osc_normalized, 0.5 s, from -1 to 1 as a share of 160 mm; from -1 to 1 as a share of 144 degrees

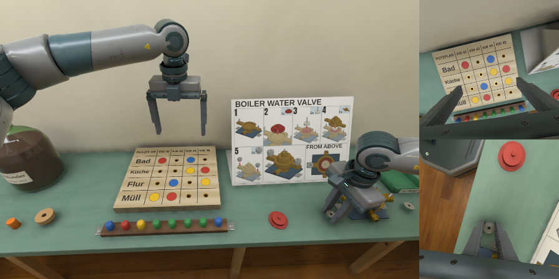R 472 -349 19, 0 -1 -100, 97 25 0, 26. L 624 114 209, 0 0 -100, 0 -100 0, 128. Base. Camera 141 3 561, 78 4 -62, 4 -100 0

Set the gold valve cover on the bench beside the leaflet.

[0.000, 0.000, 0.016, 0.000, 0.000, -0.013, 0.38, 0.000, 0.000, 0.000, 0.000, 0.000, 0.000, -1.00, 0.000, 0.000, 0.000]
